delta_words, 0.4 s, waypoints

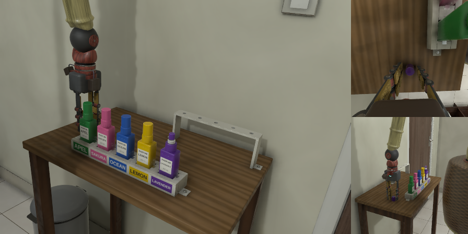R -262 404 871, 0 100 0, -52 0 -86, 39. Base. Camera 433, 3 38 93, 100 -9 0

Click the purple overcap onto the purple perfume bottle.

R down 1 near 1 close 26 B500500500
